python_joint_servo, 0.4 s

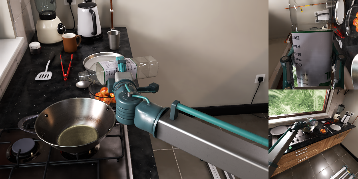R joints -49 93 256 263 -85 -47 -1, 914 754 289, 100 5 -2, -3 8 -100, 59. Torso joints 617. Camera 47 795 751, 84 -9 -53, -10 -99 0
arm.servo_j([-0.862, 1.621, 0.256, 0.263, -1.492, -0.816, -0.011])
arm.gripper.move(0.059)
torso.move(0.617)

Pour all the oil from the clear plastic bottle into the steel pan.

arm.servo_j([-0.848, 1.647, 0.246, 0.253, -1.318, -0.799, 0.167])
arm.gripper.move(0.056)
